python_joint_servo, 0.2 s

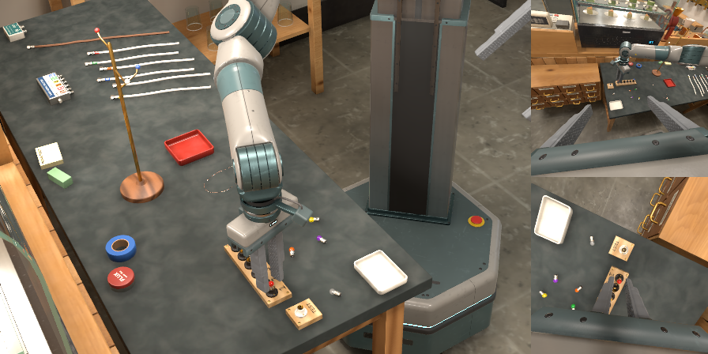R joints 66 8 -63 36 -122 83 144, 785 -151 850, 0 0 -100, 87 -49 0, 26. L joints 52 44 -21 109 -89 89 2, 624 215 1207, 28 -68 -68, -77 -58 26, 128. Torso joints 817. Camera 1711 185 1898, -73 -26 -64, -27 96 -8
right.servo_j([1.146, 0.132, -1.102, 0.630, -2.137, 1.447, 2.509])
right.gripper.move(0.026)
left.servo_j([0.904, 0.776, -0.374, 1.910, -1.561, 1.559, 0.034])
left.gripper.move(0.128)
torso.move(0.817)

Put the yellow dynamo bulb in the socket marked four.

right.servo_j([1.144, 0.188, -1.099, 0.749, -2.096, 1.495, 2.404])
